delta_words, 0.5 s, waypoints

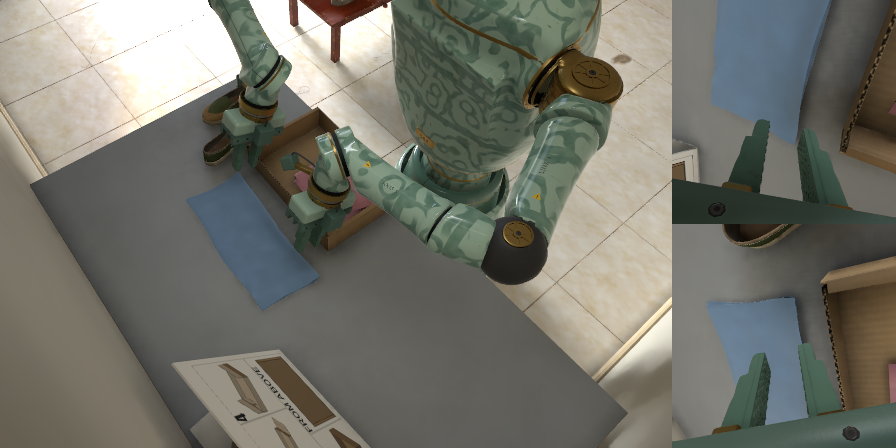R -165 845 663, -27 94 -22, 76 34 56, 25. L -36 846 481, -26 94 -21, 75 34 57, 25. Base. Camera 926, 2 85 52, 100 -2 0

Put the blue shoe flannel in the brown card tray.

R up 6 near 8 tipaway 3 ccw 6 open 27 L right 17 up 17 near 10 tipaway 2 tipright 2 B500500500
